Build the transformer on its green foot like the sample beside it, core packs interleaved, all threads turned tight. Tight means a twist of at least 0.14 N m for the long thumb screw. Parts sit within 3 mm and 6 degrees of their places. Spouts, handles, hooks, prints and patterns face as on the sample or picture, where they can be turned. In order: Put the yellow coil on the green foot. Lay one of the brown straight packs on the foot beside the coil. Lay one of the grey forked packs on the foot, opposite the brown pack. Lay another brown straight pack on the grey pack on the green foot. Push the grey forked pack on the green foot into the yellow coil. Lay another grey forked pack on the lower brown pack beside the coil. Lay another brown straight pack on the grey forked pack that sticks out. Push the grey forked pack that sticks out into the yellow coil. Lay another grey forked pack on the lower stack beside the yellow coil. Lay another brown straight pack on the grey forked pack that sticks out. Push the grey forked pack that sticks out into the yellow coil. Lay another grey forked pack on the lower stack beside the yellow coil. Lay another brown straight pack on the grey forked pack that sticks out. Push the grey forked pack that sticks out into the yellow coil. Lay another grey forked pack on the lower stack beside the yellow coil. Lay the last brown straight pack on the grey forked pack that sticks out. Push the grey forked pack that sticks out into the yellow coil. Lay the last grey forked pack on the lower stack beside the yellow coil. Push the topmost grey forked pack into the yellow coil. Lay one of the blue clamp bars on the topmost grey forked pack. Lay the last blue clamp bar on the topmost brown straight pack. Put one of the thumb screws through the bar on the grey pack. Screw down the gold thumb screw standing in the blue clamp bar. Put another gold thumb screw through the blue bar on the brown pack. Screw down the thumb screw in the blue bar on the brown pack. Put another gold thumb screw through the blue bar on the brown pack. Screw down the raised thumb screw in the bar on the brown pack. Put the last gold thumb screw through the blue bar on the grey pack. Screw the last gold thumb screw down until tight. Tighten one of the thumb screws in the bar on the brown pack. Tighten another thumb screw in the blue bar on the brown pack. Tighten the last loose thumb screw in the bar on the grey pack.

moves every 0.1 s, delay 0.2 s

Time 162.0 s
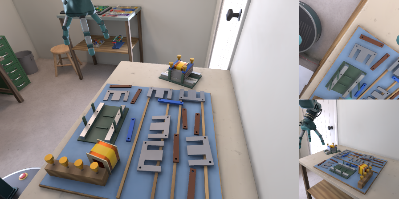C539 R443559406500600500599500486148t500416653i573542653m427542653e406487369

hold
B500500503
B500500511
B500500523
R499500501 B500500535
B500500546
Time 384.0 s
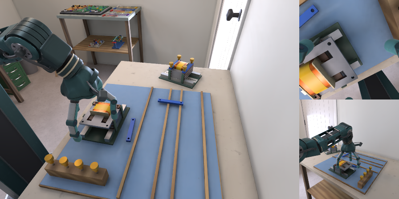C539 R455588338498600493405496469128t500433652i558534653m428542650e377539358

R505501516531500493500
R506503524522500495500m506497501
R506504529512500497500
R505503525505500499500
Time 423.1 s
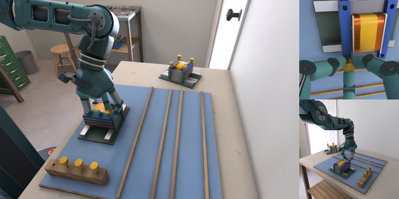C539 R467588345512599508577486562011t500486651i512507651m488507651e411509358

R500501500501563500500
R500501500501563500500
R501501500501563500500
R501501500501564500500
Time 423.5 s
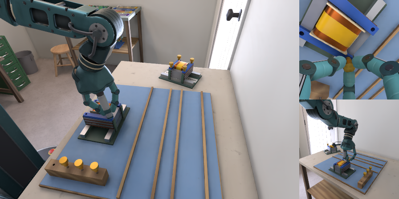C539 R467588345514599496597486479011t500486651i512507651m488507651e415505354

R501501500500563499500t500518490i478489486m523486484
R501501500500563499500i479489486m522486484
R501501499500563499500i479489487m522487485
R501501499501563499500i479489487
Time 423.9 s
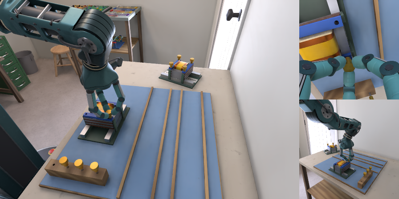C539 R467587345507599488554486417011t500486651i512507652m488507651e410509351

R500501499500563499500
R500501499500563499500
R500501499500563499500
R500501499500562499500
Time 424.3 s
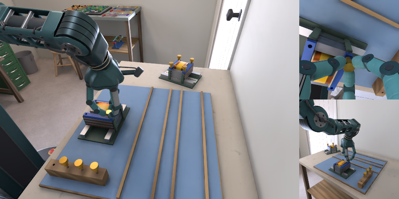C539 R468587345493599487459485410011t500486651i512507652m487507651e401516352

R500501499499559499500t500514492i483491490m518489488
R500501499499544499500t500506498i493497497m507496497
R500501499499527499500t500499500i501500500m499500500
R500501500499512500500t500499500
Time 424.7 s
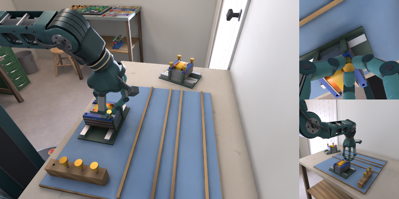C539 R468588345486599497405485473012t500486651i512507652m487507651e395521355

R500501500499504500500t500498500i501501500m499501500
Rt500498500i502501500m499501500
Rt500497500i503501500m498501500
Rm498501499
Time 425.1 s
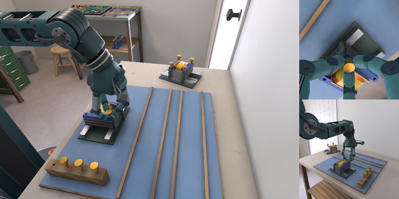C539 R468588345486599500401486497016t500483652i514508652m486508652e394521357

Ri502501500m498501500
R500499500500498500500t500496500i504503500m496502500
R501499500500492500500t500496500i505503500m496502500
R501499500500479500500t500496500m496502500
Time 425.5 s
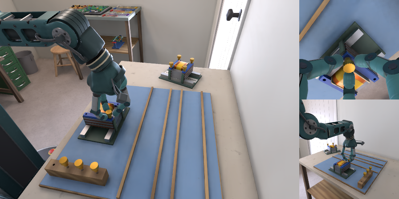C539 R468588345486599499401486497021t500481652i516509652m484509652e394521357

R500499500500461500500m498501501
R499498501500446500500t500499501
R499498501501440500500
R500499500501438500500t500503500i497499500m502499500
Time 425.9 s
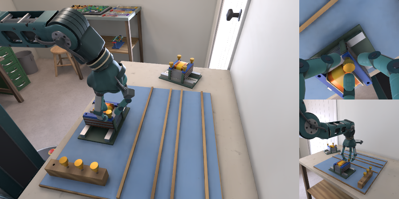C539 R468587345486599495406485469031t500476652i521512652m480512652e395521356

R500500500500437500500t500505498i494497498m507496497
R500500500500437500500t500501500i500500501m501499500
R500500500500438500500t500502499i498499499m503498499
R500500500500437500500t500507497i492495496m508495496
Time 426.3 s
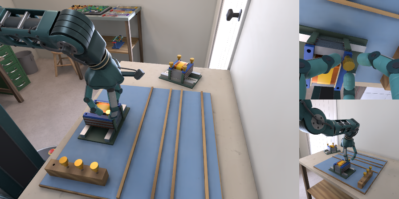C539 R467587345495599487464486408027t500478652i519511652m481511652e401517352

R499500500500437500500t500501500i499499500m501500500
R499500499500437501500t500503499i495497498m505497498
R500499499500438501500t500495503i505503503m494503503
R500499500500438501500t500497502m495503502
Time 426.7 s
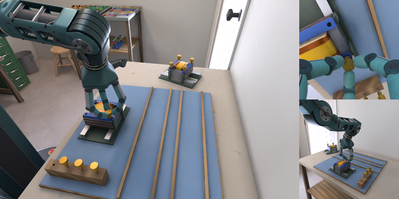C539 R467587345508599487549485414016t500483650i514508650m487508650e410510351

R500500500500438500500m495503502
R500500500500437500500t500499500
R500500499500437500500i501500500
R500500500500437501500
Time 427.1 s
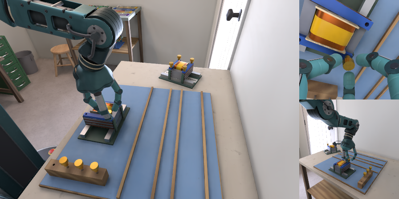C539 R468587345514599498598486484025t500479653i518511652m482510652e415505354

R500500500499438500500
R500500500499438500500i499500500
R500500499499437500500
R501500500500437500500
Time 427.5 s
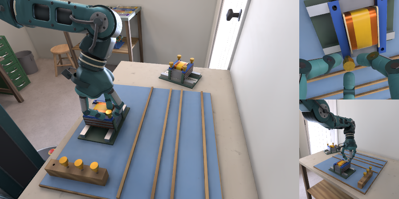C539 R468587345511599510574485566026t500479652i519511653m482511652e411509358

R500500500500437500500
R500500500500438500500
R500501500500438500500
R500501501500438500500t500504500i496498500m503498500
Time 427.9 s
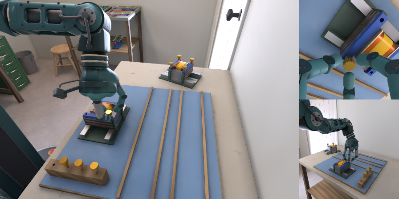C539 R468587345499599515495485599026t500479652i518511653m482511652e403516360

R500501501500439499500t500505500m504498500
R501501500500447499500t500505500i495497500
R501501499499468499500t500502499i498499499m502499499
Rt500508497i490494495m510494496
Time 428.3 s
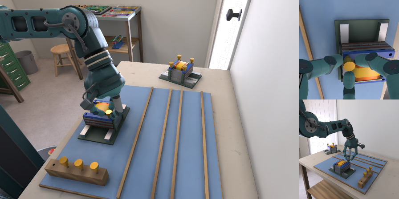C539 R468587345488599509421485559021t500481652i516509653m484510652e395521359

Rt500511494i485491491m514492492
Rt500508497i488493494m511494495
R499500499501507500500t500508496i487492493m512493493
R499500499501528500500
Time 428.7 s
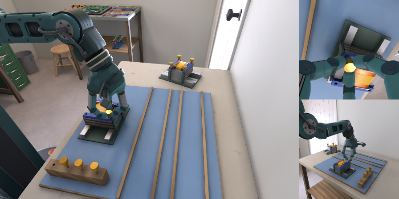C539 R468588345487599504407486535013t500486651i513508652m487508652e394521358

R498500499501549501500
R498500499500560501500i488493493
R499500500499562501500t500509495i487492492m513492492
R499500500499563500500t500510495i485492491m515492491
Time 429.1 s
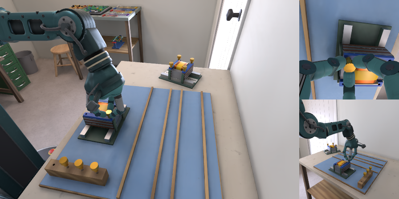C539 R468588345489599510425485565013t500486651i513507652m487508652e395521359

R499499500500563500500
R499499501500563500500t500511495i484491491m516491491
R499499501500563501500i484491490m516491490
R499499501500562501500
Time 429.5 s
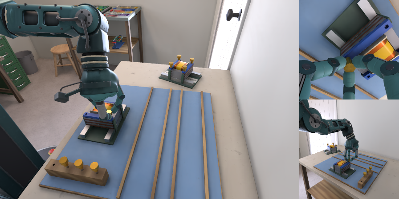C539 R467588345501599514503485599012t500486651i513507652m487508651e403516360

R500499501500562500500
R500499501500562500500
R500499501500563500500t500510495i485491491m515491491
R501499501500563500500
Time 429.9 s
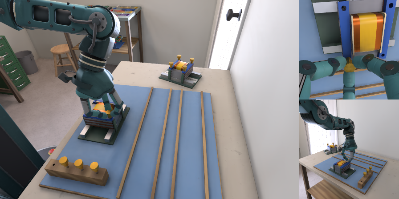C539 R467588345511599509579486560012t500486651i513507652m487507651e412509357

R501499501500563500500
R501499500501563500500
R501499500501563500500
R501499500500563500500m514492492
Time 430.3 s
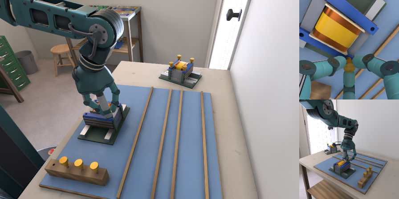C539 R467588345513599496596486476012t500486651i513507652m487507651e415505354

R502499500500562500500
R501499499500562499500
R501499499500563499500
R501499499500563499500i486492492
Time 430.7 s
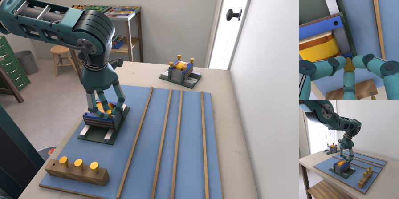C539 R467588345505599488542487410012t500486651i513507652m487508651e410510351

R501499498500563500500
R501499498499563500500
R500499498499562500500t500509495
R500499498499561499500
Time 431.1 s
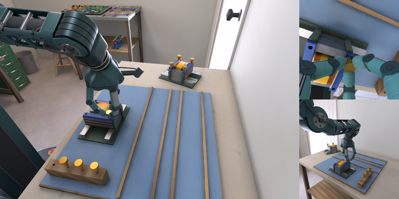C539 R468588345493599488456487411012t500486651i513507652m487508651e401517352

R500499498499558499500t500507496i489494494m511494494
R500499499499542499500t500503499i496498498m504498498
R500499499499524500500t500499500i501500500m499500500
R500499500500511500500i501501500
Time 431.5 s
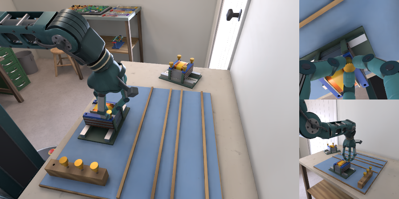C539 R468588345486599497404486475012t500486651i513507652m487508651e394521356

Rt500498500i502501500m499501500
R499500500t500498500m499501500
Rt500497500i502501499m498501499
Rt500498500
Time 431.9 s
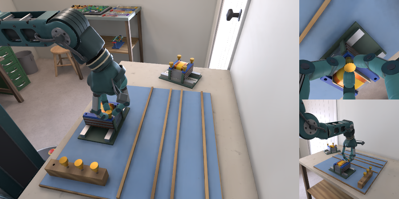C539 R468587345486599500401486498017t500484651i515509652m485509652e394521356

Rt500498500i502501500m499501500
R500500500499497500500t500495501i505503501m496502501
R499500500499491500500t500495501m496502501
R499500501500477501500t500496501
R499499501500459501500
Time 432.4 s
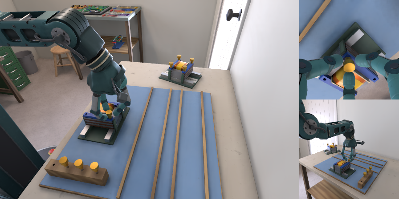C539 R468587345486599499401486495025t500479652i518511652m482510652e394521357

R500498501500445500500t500499500m499501500
R499499500500439500500
R500500500501438500500t500501500i499499500m501499500
R500500500501437500500t500507497i491495496m509495496
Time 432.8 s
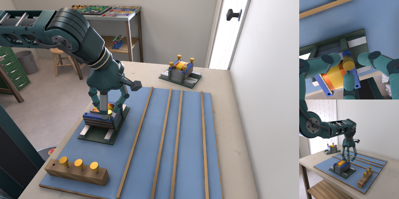C539 R467587345489599491422485439031t500476652i521512652m479512652e396520355

R500500500501437500500t500501500i499500500m501500500
R499500499500437500500t500507497i491495496m509495496
R499499499500438500500t500498502i502501502m497501502
R499499500500438500500t500502499i497498499m503498499
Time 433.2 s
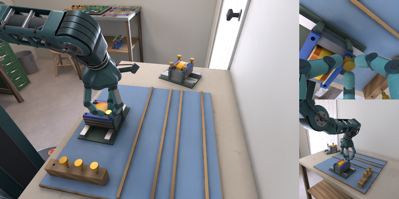C539 R467587345500599486499486401022t500480651i517510651m483510651e403515352

R500500500500437501500t500497502i504502502m496502503
R500500500500437501500
R500499500500438501500
R500500500500438500500
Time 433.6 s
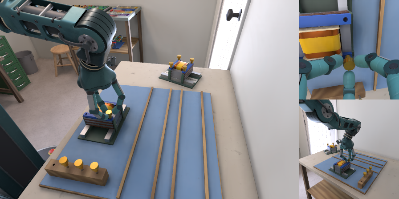C539 R467587345511599491576486437021t500480652i516509651m484509652e412508352

R500500500500437500500
R500500499500437500500
R500499499500438501500
R500500500500437500500
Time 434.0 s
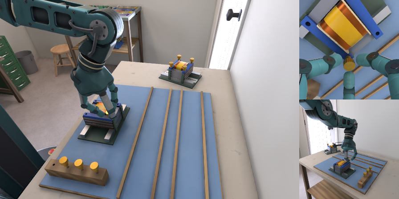C539 R467587345514599503597486519025t500479652i518511652m482510653e415506355

R500500500500437500500
R500500500499438500500
R501500500499438500500
R500501501500437500500
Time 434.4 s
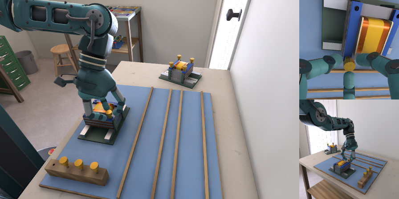C539 R467587344506599513546486588025t500479653i518511652m482510653e409512358

R500500500500437500500
R500500500500437500500
R500501500500438500500t500505500i496498500m505497500
R500502500500440499500
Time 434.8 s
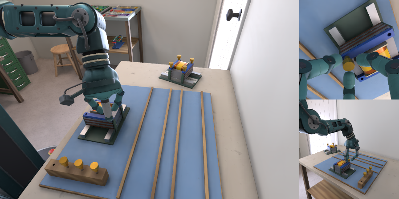C539 R467587345495599514471485595025t500479653i518511652m482510653e400518360

R501501500500449499500t500505500i496498500
R501500500500471499500t500502499i498499499m503498498
R500500499500490500500t500506497i493496496m508495495
Rt500509495i489493493m512493492
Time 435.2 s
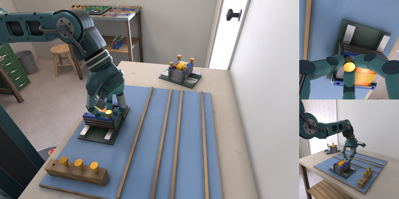C539 R468587345487599506411486543017t500483653i515509652m486508653e394521358

Rt500507496i491495495m510494494
R499500499500509500500t500508496i490494495m512493493
R498500499500531500500t500509496i488493494m514492492
R498500499500551500500t500511495i486492492m516490490
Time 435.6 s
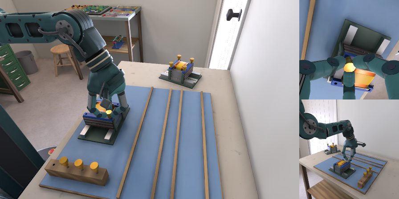C539 R468588345487599505407486535013t500485651i513508651m487507652e394521358

R498500499500560500500t500512494m517490490
R498499499500562500500t500513493i484491490m518489488
R498499499500563501500t500514492i483490489m520488487
R498499500500563501500
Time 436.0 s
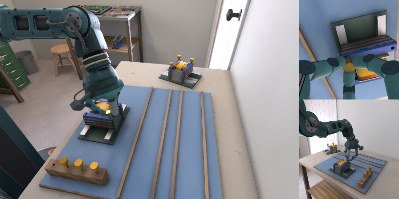C539 R467588345494599513452486587012t500486651i513507651m487507652e397520359

R498499500500563501500
R498499500500562500500i482490489
R498499500500562500500i482490488m521488486
R499499501500563501500
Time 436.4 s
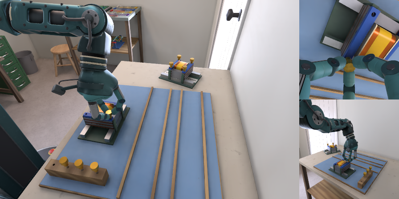C539 R467588345506599513538485591012t500486651i513507651m488507651e405514359

R499499501500563501500
R499499501500562501500t500514492i481490488m521487485
R500499501500562500500
R500499500500563500500m522487485
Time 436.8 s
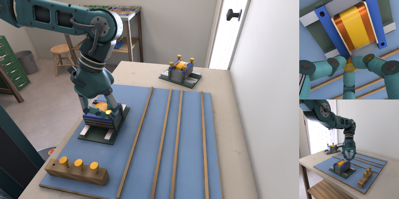C539 R467588345514599504595486528012t500486651i513507651m488507651e413507356

R500499500500563500500t500515492i480489487
R500499500500563500500
R501499500500563499500
R501499500500563499500
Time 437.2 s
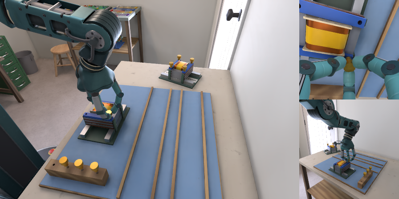C539 R467588345511599492582486444012t500486651i513507651m488507651e415505352

R501499499500563499500
R501499499500562499500
R501499499500563499500
R501499499499563499500
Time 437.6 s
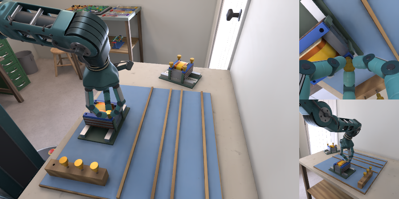C539 R467588345500599486508486401012t500486651i513507651m488507651e408512351

R500499498499563499500
R500499498499563499500
R500499498499562499500
R500498498498556499500t500511495i486492492m515491491
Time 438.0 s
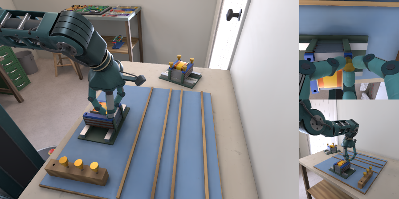C539 R467588345490599490437486424012t500486651i513507651m488507651e399518353

R500498498498540499500t500503499i496498498m505497498
R500498499498523499500t500499500i501500500m499500500
R500499499499510499500t500499500i501501500
Rt500498499i501501499m499501499
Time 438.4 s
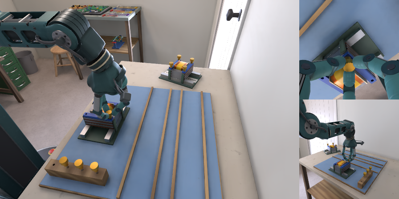C539 R468588345485599500401485492013t500485651i513508651m487507652e394521356

Ri501501499m499501499
R500500499499500500500
hold
hold
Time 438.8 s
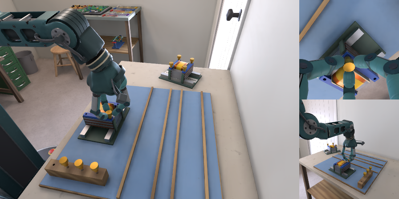C539 R468588345486599500401486498018t500483651i515509650m485508651e394521356

R500499500500494500500t500497501i503502501m496502500
R500499500500485500500t500495501i504502501m495503500
R500499500500468500500t500495501i504502501m495503501
R499499500500451500500t500496501i503502501
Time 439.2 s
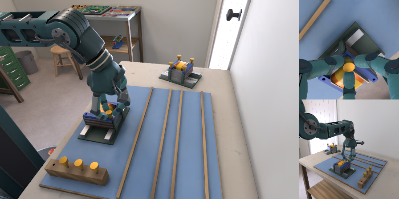C539 R468587345486599499401486492021t500481651i517510651m484509651e394521356

R499499500500441500500m498501501
R500499500500438500500t500501501i500500501m501500501
R500500501500437500500t500502499i498499499m503498499
R500499500501437500500t500509496i489494495m512493494
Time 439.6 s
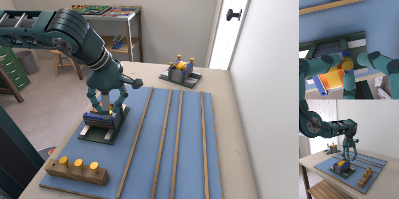C539 R467587345490599490429485431030t500476652i520512652m480512652e396520354

R500499500501438500500t500501500i499499500m502499500
R500499499500438500500t500506498i493496497m507496497
R499500500500438500500t500508497i491495496m508495496
R499500500500437501500t500497501i503502502m496502502
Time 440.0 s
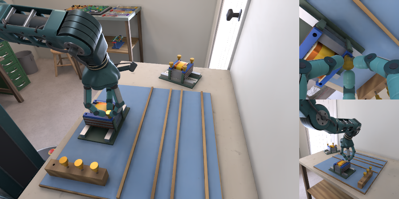C539 R467587345502599486509486401018t500481651i515509650m486508650e404514351

R499500499500437501500t500495503i506504504m493504504
R499500499500437501500t500494503i507504504m491505504
R500500500500438500500t500498501m496502502
R501499500500437500500i501500500m499501500
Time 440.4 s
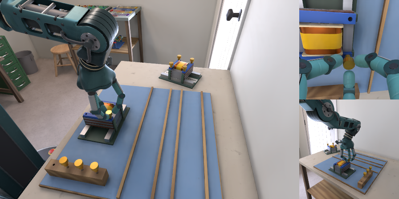C539 R467587344512599492582486445023t500479652i517510652m484510652e413507352

R500500500500437500500
R500500500500438500500
R500500500499438500500
R501499499499437500500
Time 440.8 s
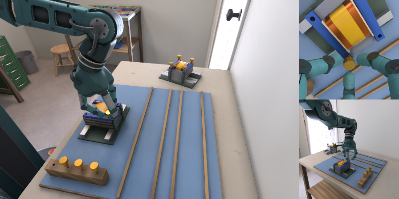C539 R467587344514599505594486530027t500478653i519511653m481511653e414506355

R501500499499437500500
R500500500500437500500
R500500501500438500500
R500500500499438500500
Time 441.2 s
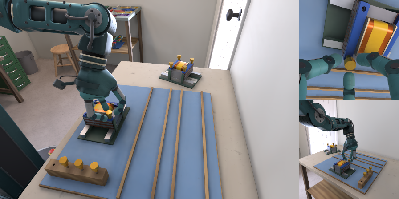C539 R468587344505599513536486592026t500478653i519511653m481511652e408512359

R500500500499437500500
R500501500500437500500t500502500i498499500m502499500
R501501501500439500500t500505500i495497500m504498500
R501501500500442500500t500505500
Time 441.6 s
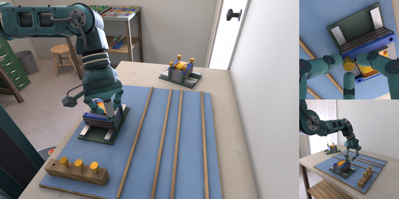C539 R467587345494599513461486591026t500478653i519511653m481511652e399519360

R500501499500460499500t500505500i496498500m504498500
R500501499500481499500t500505498i493496497m507496497
Rt500511495i486492492m515492492
Rt500501500i499500500m502499500
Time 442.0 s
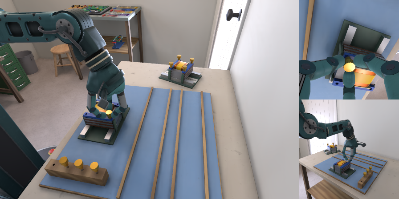C539 R468587345487599505409486538017t500484653i515508653m485509653e394521358

Rt500499500m500500501
Rt500502499i496498498m504498498
R499500500500509500500t500506497i491495495m509495495
R499501500500531500500t500504498i494496497m507496496
R499500499500550501500t500505498
